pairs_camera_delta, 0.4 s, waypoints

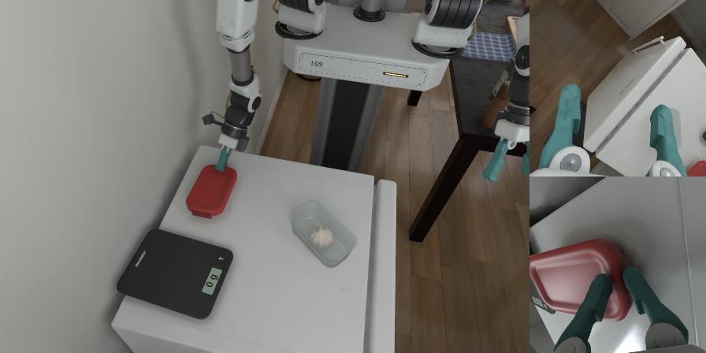R -117 -33 1034, -35 87 34, 19 -29 94, 13. L 433 -10 668, -1 91 42, -96 11 -27, 72. Camera 798, 1 -65 -76

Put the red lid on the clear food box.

R: position x=+31 y=-7 z=-64 rotation rx=+3.6 ry=-6.7 rz=-6.5 grip=-13 | L: position x=+0 y=+0 z=+0
